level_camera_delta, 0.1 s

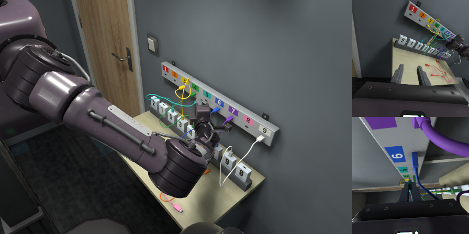R 88 578 790, -7 -1 100, 0 100 1, 8. L -345 632 859, 88 43 20, 39 -42 -82, 36. Base. Camera 796, 0 63 77, 100 0 0

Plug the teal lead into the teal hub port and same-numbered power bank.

R507512506500500500492 L487502501501501497500 B500500500
